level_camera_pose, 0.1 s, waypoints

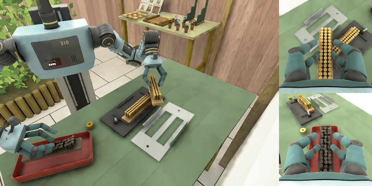R -325 475 315, 82 54 20, 24 0 -97, 38, tips 19 -27 131, 19 27 131, -19 22 131, -19 -22 131. L 59 453 606, 8 75 -66, -99 0 -11, 38, tips 19 27 131, 19 -27 131, -19 -22 131, -19 22 131. Base. Camera 582, -2 64 77, 100 3 0
R419619329582554520524500403038t500500500i500500500m500500500r500500500 L515613401508575434401500489038t500500500i500500500m500500500r500500500 B500500500

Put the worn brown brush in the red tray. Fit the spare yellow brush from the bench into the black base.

R419619329582554521525500403037m500482494r500518494 L495613399475575439407500537038m500518494r500482494
